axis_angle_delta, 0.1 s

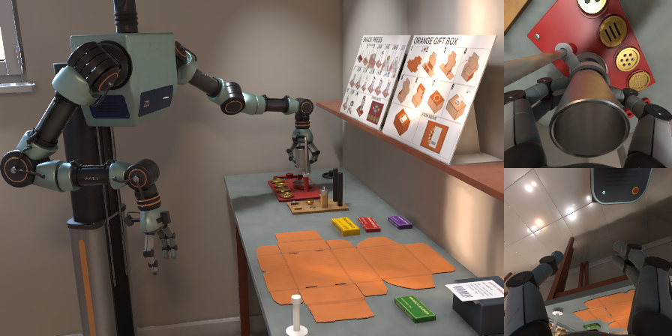R 216 -249 81, 14 0 -99, 0 100 0, 74, tips 0 -46 145, 12 45 147, -12 45 147. L 448 670 116, -1 -2 -100, -95 33 0, 47, tips 0 33 133, 12 -31 134, -12 -31 132. Base. Camera 765 -1404 645, -24 94 -25, 97 24 -4

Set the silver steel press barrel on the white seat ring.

right position: -0.1 0.0 0.0; rotation: 0.57 -0.82 -0.05 0.1; gripper: 7.4; thumb: 0.0 0.0 0.0; index: 0.0 0.0 0.0; middle: 0.0 0.0 0.0
left position: 0.0 0.1 -0.2; rotation: 0.87 -0.45 -0.21 0.1; gripper: 3.2; thumb: 0.0 -1.1 -0.4; index: 0.0 0.6 -0.1; middle: 0.0 1.1 -0.4
base: 0.0 0.0 0.0
